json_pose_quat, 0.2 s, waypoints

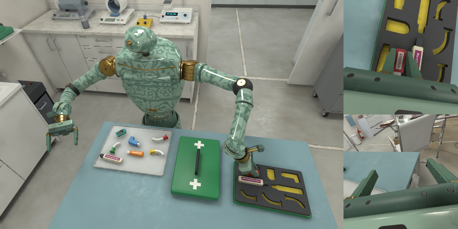R 617 -312 162, 88 41 -23, 42 -91 0, 110. L 561 592 50, 4 61 -79, 100 -7 0, 23. Base. Camera 1087 321 931, -68 -14 -72, -16 99 -4
{"right": {"position": [0.617, -0.312, 0.162], "rotation": [0.135, -0.765, -0.169, -0.607], "gripper": 0.110}, "left": {"position": [0.561, 0.592, 0.050], "rotation": [0.222, -0.691, -0.647, -0.235], "gripper": 0.023}, "base": [0.000, 0.000, 0.000]}

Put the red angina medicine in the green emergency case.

{"left": {"position": [0.561, 0.592, 0.045], "gripper": 0.000}}
